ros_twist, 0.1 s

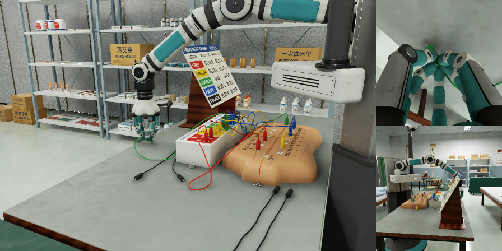R 489 548 34, 1 -1 -100, -67 74 -2, 12, tips 0 -19 146, 10 -4 147, 7 9 148, -7 9 147, -12 -4 147. Base. Camera -649 752 395, 91 -30 -27, -32 -95 -1

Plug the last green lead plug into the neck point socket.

twist: {linear: {x: 0.001, y: 0.006, z: 0.004}, angular: {x: 0.00, y: 0.00, z: 0.00}}
gripper: {position: 0.000}
thumb: {thumb_x: 0.000, thumb_y: 0.000, thumb_z: 0.000}
index: {index_x: 0.000, index_y: 0.000, index_z: 0.000}
middle: {middle_x: 0.000, middle_y: 0.000, middle_z: 0.000}
ring: {ring_x: 0.000, ring_y: 0.000, ring_z: 0.000}
little: {little_x: 0.000, little_y: 0.000, little_z: 0.000}
cmd_vel: {linear: {x: 0.000, y: 0.000}, angular: {z: 0.00}}
